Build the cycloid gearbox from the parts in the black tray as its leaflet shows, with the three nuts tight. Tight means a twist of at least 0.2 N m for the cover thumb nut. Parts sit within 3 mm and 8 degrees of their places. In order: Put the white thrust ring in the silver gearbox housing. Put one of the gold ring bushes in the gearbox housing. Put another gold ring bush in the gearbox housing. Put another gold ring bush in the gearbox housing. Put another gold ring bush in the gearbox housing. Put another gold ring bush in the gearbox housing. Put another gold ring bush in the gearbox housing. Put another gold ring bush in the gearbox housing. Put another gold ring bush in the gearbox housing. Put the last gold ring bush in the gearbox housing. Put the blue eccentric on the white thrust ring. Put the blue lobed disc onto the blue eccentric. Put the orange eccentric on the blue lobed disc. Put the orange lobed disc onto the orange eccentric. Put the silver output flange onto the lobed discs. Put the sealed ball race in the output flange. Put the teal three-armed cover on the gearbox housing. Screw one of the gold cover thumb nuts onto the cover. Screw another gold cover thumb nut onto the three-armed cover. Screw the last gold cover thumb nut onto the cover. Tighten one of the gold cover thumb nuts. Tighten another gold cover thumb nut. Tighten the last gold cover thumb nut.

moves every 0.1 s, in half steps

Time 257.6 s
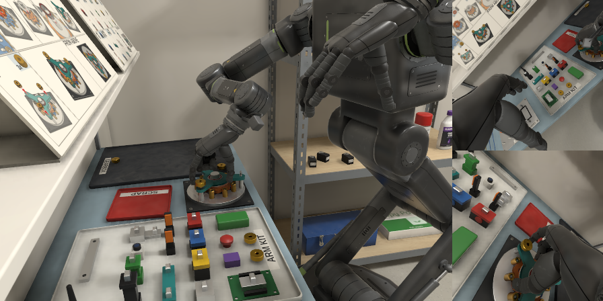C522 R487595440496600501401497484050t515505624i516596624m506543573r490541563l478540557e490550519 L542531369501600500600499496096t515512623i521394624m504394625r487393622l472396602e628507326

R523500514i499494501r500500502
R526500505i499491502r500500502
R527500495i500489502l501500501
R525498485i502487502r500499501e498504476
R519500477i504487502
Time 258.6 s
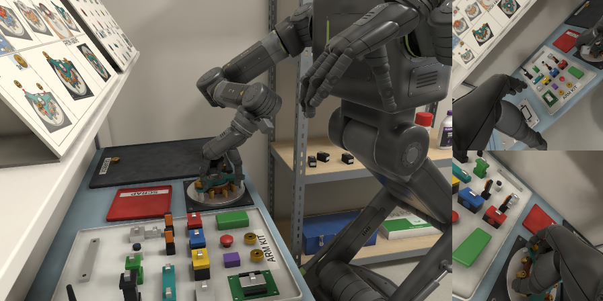C522 R491595434497600501401497484044t515504624i517583626m506543574r490540566l478539560e490552512 L542531368501600500600499497096t515512623i521394624m504394625r487393622l472396602e628507326

R477498503i499506499
R476498510i498507499
R479500516i497507499
R483500523i497507500
R492500528i496503500
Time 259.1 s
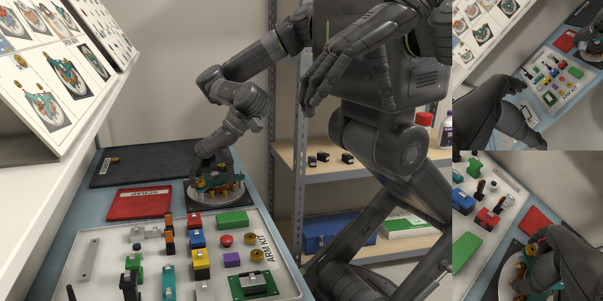C522 R486595437497600501401497484049t515504624i515593625m506543574r490540566l478539560e490551516 L542531369501600500600499496096t515512623i521394624m504394625r487393622l472396602e627508326

R503500528
R512498522i498498500
R517498517i500496500e500498508
R521498510i501495500
R523500502i502493501
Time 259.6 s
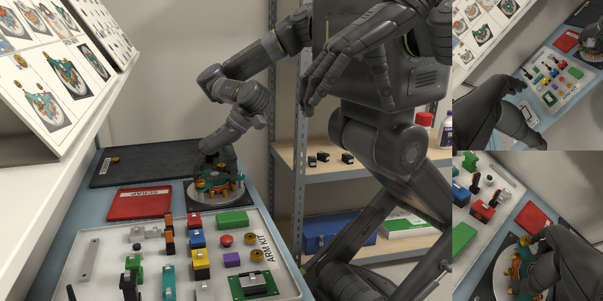C522 R489595441497600501401497485050t515504624i512596624m506543574r490540566l478539560e490550520 L542531369501600500600499496096t515512623i521394624m504394625r487393622l472396602e628507326

R525500494i502491501
R525498485i503490502
R519498477i504489502
R511498469i505492501
R501500465
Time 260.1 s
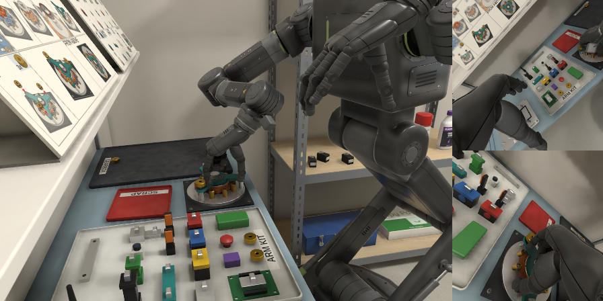C522 R494595439497600501401497485044t515504624i514582626m506543574r490540566l478539560e491553515 L542531369501600500600499496096t515512623i521394624m504394625r487393622l472396602e628507326

R488500472i503502500
R481500485i501504500
R477498495i500505500
R475498503i499505500
R475498509i498506500e495486511
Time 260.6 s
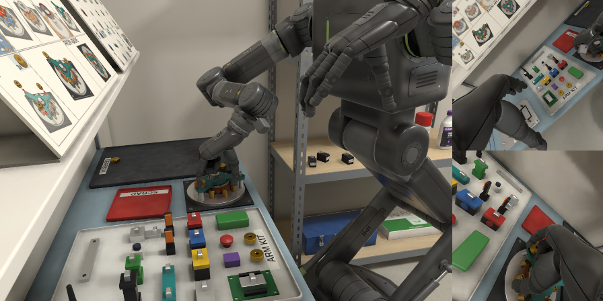C522 R489595434497600501401497483045t515504624i518585626m506543574r490540566l478539560e490552513 L542531369501600500600499496096t515512623i521394624m504394625r487393622l472396602e628508326

R479500516i497506499
R483500523i497506499
R492500528i497503499
R503498528i497499500
R512498522i498497500
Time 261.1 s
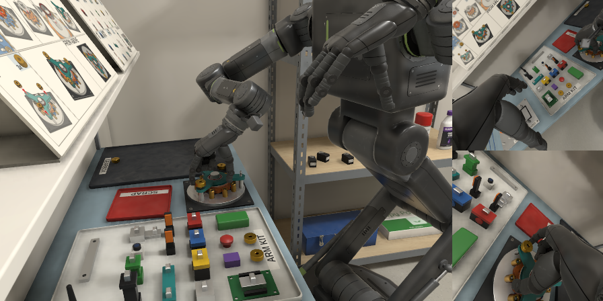C522 R487595439497600501401497484050t515504624i514594625m506543574r490540566l478539560e490550518 L542531369501600500600499496096t515512623i521394624m504394625r487393622l472396602e627507326

R517500517
R521500510i500495501
R524500504i502493501
R525498494i502491501
R524498487i504490502
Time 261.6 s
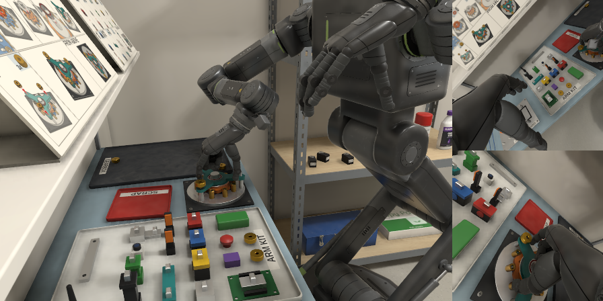C522 R491595442496600501401497485050t515504624i511594624m506543574r490540566l478539560e491552519 L542531369501600500600499496096t515512623i521394624m504394625r487393622l472396602e628507326

R518498476i504490502
R511500469i505492501
R501500465i505496501e494498472
R488500475i503502500e493492479
R481500485i501504500
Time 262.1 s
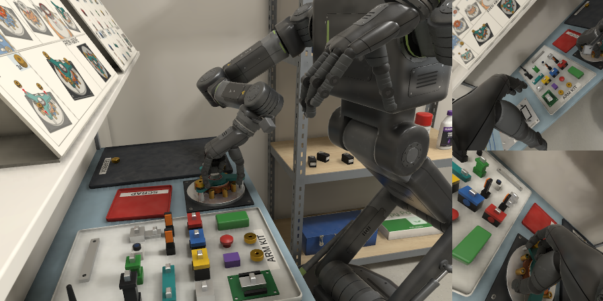C522 R493595435497600501401497484044t515504624i517582626m506543574r490540566l478539560e490552513 L542531368501600500600499497096t515512623i521394624m504394625r487393622l472396602e628507326

R479498493i500505500
R476498502i499505500
R475498509i498507499
R479500516i498506499
R485500521i497506499
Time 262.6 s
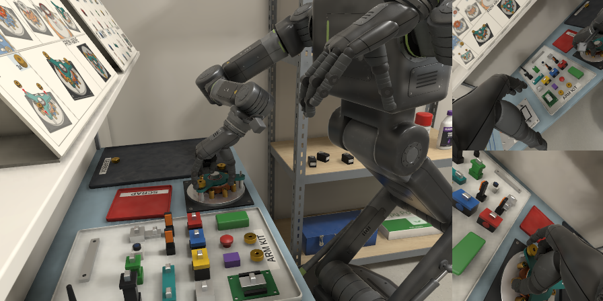C522 R487595435497600501401497483047t515504624i518590625m506543574r490540566l478539560e489551514 L542531369501600500600499496096t515512623i521394624m504394625r487393622l472396602e628508326

R492500520
Ri497499500
hold
Ri499497500
Ri500496500
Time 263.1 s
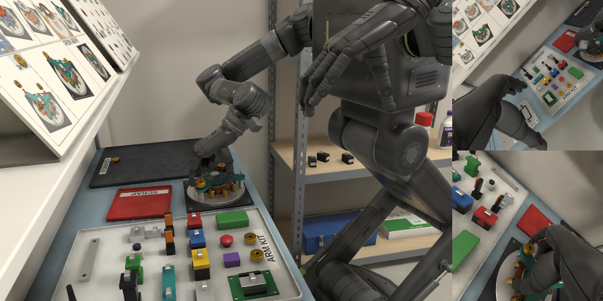C522 R486595437497600501401497484049t515504624i514593625m506543574r490540566l478539560e489551517 L542531369501600500600499496096t515512623i521394624m504394625r487393622l472396602e628507326

R502498507i500495500
R503498514i501494501
R507498521
R514500522i501493501
R520500517i500492501
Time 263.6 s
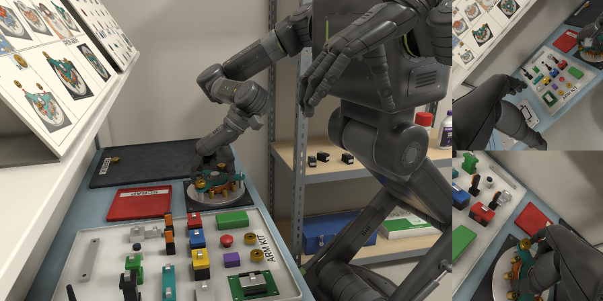C522 R488595441497600501401497484050t515504624i514594625m506543574r490540566l478539560e490551520 L542531369501600500600499496096t515512623i521394624m504394625r487393622l472396602e628507326

R526500508i501490501
R527498498
R525498488i503489501
R521498478e498502473
R514500474i504495501
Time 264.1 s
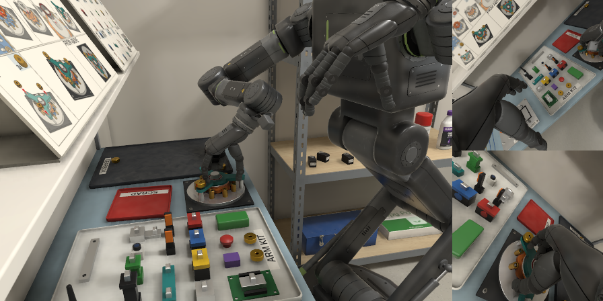C522 R493595440497600501401497485044t515504624i513583625m506543574r490540566l478539560e491552517 L542531369501600500600499496096t515512623i521394624m504394625r487393622l472396602e628507326

R502500472i504500501
R493500476i501504500
R486498483i500506499
R479498490i499507499
R476498499i499508499
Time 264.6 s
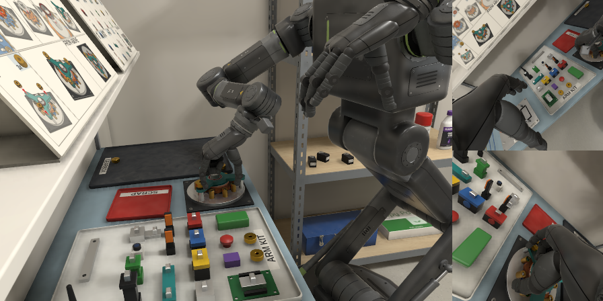C522 R491595434497600501401497484044t515504624i517583625m506543574r490540566l478539560e490552512 L542531369501600500600499496096t515512623i521394624m504394625r487393622l472396602e628507326

R473498505i498510499
R475498515i498510499
R479498522i497509499
R488498527
R498500525i498500500
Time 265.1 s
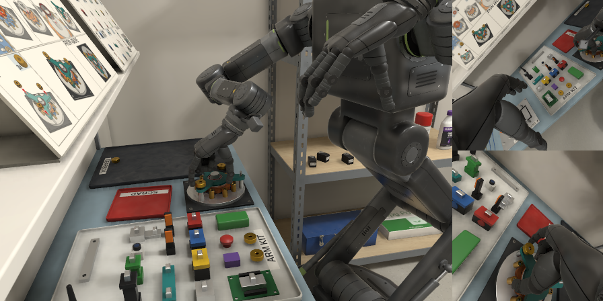C522 R486595438497600501401497484050t515504624i514595624m506543574r490540566l478539560e490551517 L542531369501600500600499496096t515512623i521394624m504394625r487393622l472396602e627507326

R506500523i499498501
R514500520i499497501
R520498514i500496501
R521498507i501494501e500500497
R523498500i502492501
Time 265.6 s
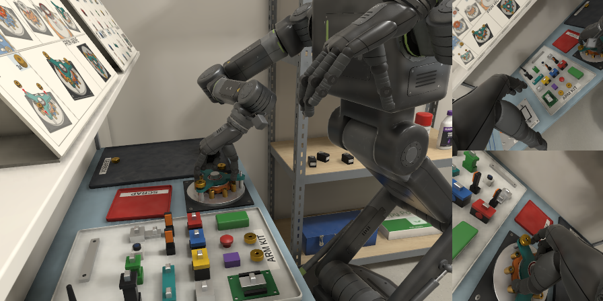C522 R490595442497600501401497485051t515504624i512596624m506543574r490540566l478539560e490551520 L542531369501600500600499496096t515512623i521394624m504394625r487393622l472396602e628507326

R524498490i503490501
R521500481i504490501
R515498473i505491501
R507500465i505494501
R497500463
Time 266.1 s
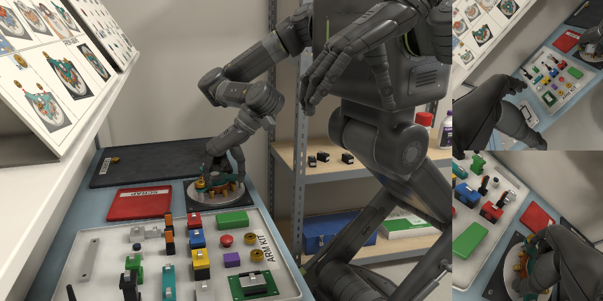C522 R493595437496600501401497485044t515504624i516582626m506543574r490540566l478539560e491553514 L542531369501600500600499497096t515512623i521394624m504394625r487393622l472396602e628507326

R486500478i502503501
R479498490i501504500
R476498499i499505500
R475498506i498505499
R476498513i498507499
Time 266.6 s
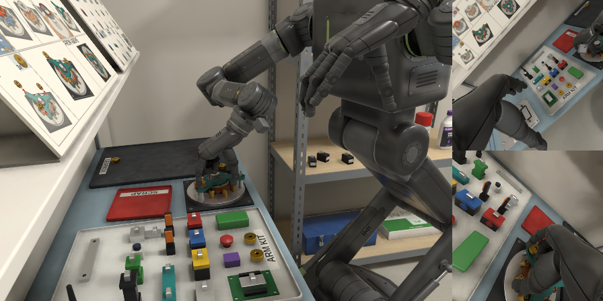C522 R489595434497600501401497483045t515504624i518586626m506543574r490540566l478539560e490552513 L542531369501600500600499496096t515512623i521394624m504394625r487393622l472396602e628507326

R481500520i497507499
R486500520i497505499
R495500514i496501500
R500498506i498498500
hold
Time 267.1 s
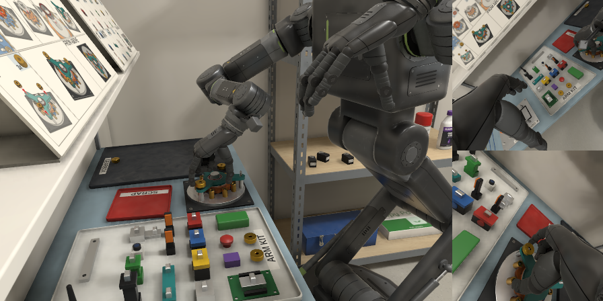C522 R486595437497600501401497484049t515504624i514593625m506543574r490540566l478539560e490551517 L542531369501600500600499496096t515512623i521394624m504394625r487393622l472396602e628507326

Ri500496500
hold
R502498507i500495501e497494503
R503498511i501495501e496494507
R503500514i501494501
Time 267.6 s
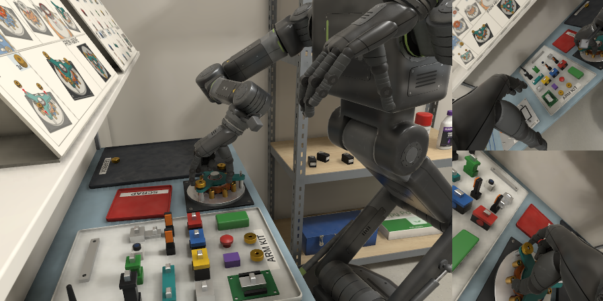C522 R486595438497600501401497484049t515504624i514593625m506543574r490540566l478539560e489550517 L542531369501600500600499496096t515512623i521394624m504394625r487393622l472396602e628507326

R504500515i501493501
R507500515i500492501
R510500513i500492501
R513500510i501491500
R514500508i501490500
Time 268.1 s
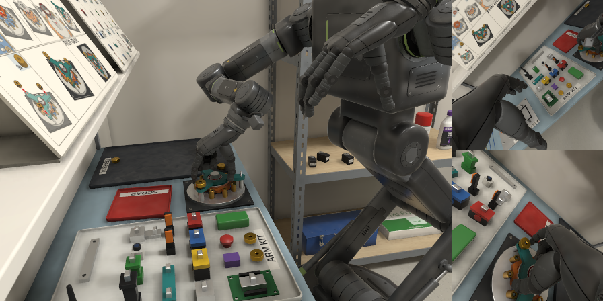C522 R488595441497600501401497484049t515504624i514592625m506543574r490540566l478539560e490550520 L542531369501600500600499496096t515512623i521394624m504394625r487393622l472396602e628507326

R517500505
R517498500i502490501
R517498497i503491501
R514498494
R514498491i504495501
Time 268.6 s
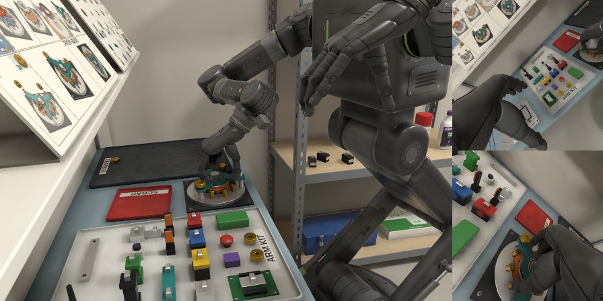C522 R491595442497600501401497485044t515504624i514583625m506543574r490540566l478539560e491552519 L542531369501600500600499496096t515512623i521394624m504394625r487393622l472396602e628507326

R513498490i504499501
R510500487i504501501
R507500487i503504500
R504500487i501506500
R501500487i501507500
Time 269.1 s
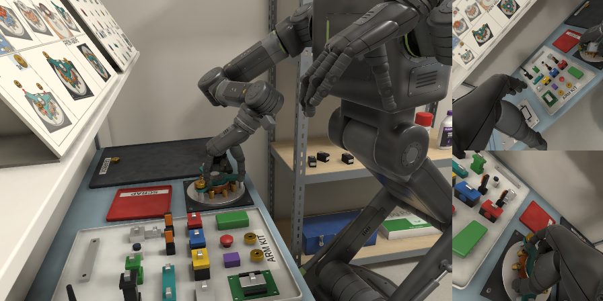C522 R494595438497600501401497484044t515504624i517583626m506543574r490540566l478539560e491553516 L542531369501600500600499496096t515512623i521394624m504394625r487393622l472396602e628507326

R497500489i500508499
R496498490i500508499
R494498489i499509499
R490498490i499509499
R487498490i499510499
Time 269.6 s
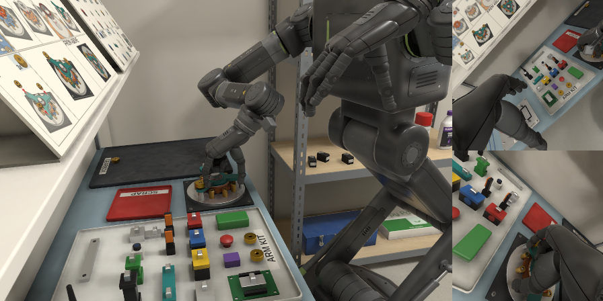C522 R494595436497600501401497484045t515504624i516584626m506543574r490540566l478539560e491553513 L542531369501600500600499496096t515512623i521394624m504394625r487393622l472396602e628508326

R484498493i499511499
R483498495i498512499
R482498499
R482498502i497508498e494490500
R482498505e494488503
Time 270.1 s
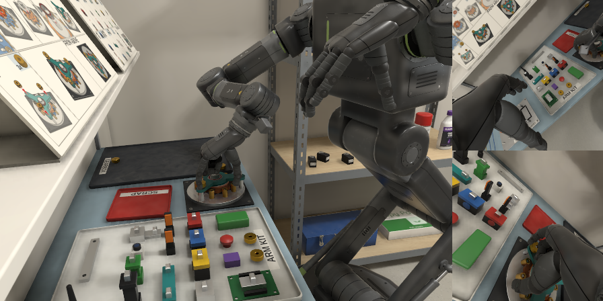C522 R490595434497600501401497483050t515504624i516594625m506543574r490540566l478539560e490552513 L542531369501600500600499496096t515512623i521394624m504394625r487393622l472396602e627508326

R483498506i497504499
R487498507i498499500
R489498509i499497501
R492498509i500495501
R493500510i501495501
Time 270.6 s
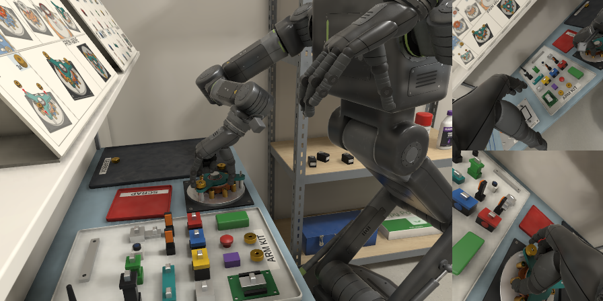C522 R487595435497600501401497484050t515504624i514595625m506543574r490540566l478539560e490551515 L542531369501600500600499496096t515512623i521394624m504394625r487393622l472396602e628507326

R493500513i501495500
R495500514i500495500
R499498516i500495500
R503498514i500494501
R503500514
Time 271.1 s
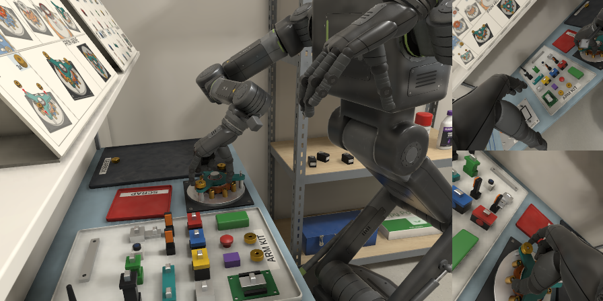C522 R486595438497600501401497484049t515504624i515593625m506543574r490540566l478539560e490550518 L542531369501600500600499496096t515512623i521394624m504394625r487393622l472396602e628507326

R506500514i500493501
R509500514i500492501
R511500511i500491501
R514500508
R516500507i500490501
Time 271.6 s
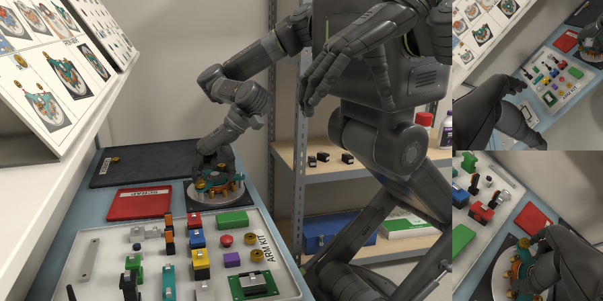C522 R488595441497600501401497485049t515504624i514592625m506543574r490540566l478539560e490551520 L542531369501600500600499496096t515512623i521394624m504394625r487393622l472396602e628507326

R516500504i501490501
R517498500i502490501
R517498497
R515498493i503493500
R514498491i503497500
